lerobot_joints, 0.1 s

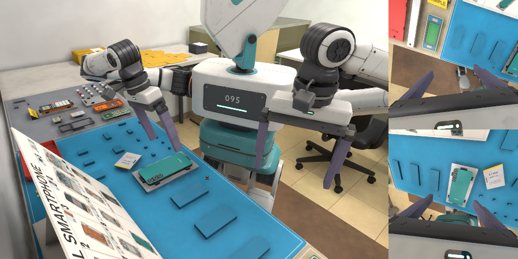R joints 111 51 -80 113 -54 94 -88, 346 -137 118, -11 31 -94, -40 -88 -25, 128. L joints 130 45 -96 100 -58 107 -122, 393 213 172, 0 0 -100, 0 -100 0, 128. Torso joints 210. Base. Camera 840 198 514, -77 -37 -52, -44 90 0
{"right_j1.pos": 110.6, "right_j2.pos": 51.0, "right_j3.pos": -79.7, "right_j4.pos": 112.7, "right_j5.pos": -53.9, "right_j6.pos": 93.8, "right_j7.pos": -87.8, "right_grip.pos": 100, "left_j1.pos": 130.0, "left_j2.pos": 44.9, "left_j3.pos": -95.5, "left_j4.pos": 99.7, "left_j5.pos": -57.6, "left_j6.pos": 107.2, "left_j7.pos": -121.5, "left_grip.pos": 100, "t1.pos": 210.1, "forward.pos": 0.0, "left.pos": 0.0, "turn_left.pos": 0.0}

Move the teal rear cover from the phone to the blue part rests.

{"right_j1.pos": 114.9, "right_j2.pos": 48.2, "right_j3.pos": -84.4, "right_j4.pos": 112.9, "right_j5.pos": -54.2, "right_j6.pos": 93.4, "right_j7.pos": -86.2, "right_grip.pos": 100, "left_j1.pos": 130.0, "left_j2.pos": 44.9, "left_j3.pos": -95.5, "left_j4.pos": 99.7, "left_j5.pos": -57.6, "left_j6.pos": 107.1, "left_j7.pos": -121.5, "left_grip.pos": 100, "t1.pos": 209.9, "forward.pos": 0.0, "left.pos": 0.0, "turn_left.pos": 0.0}
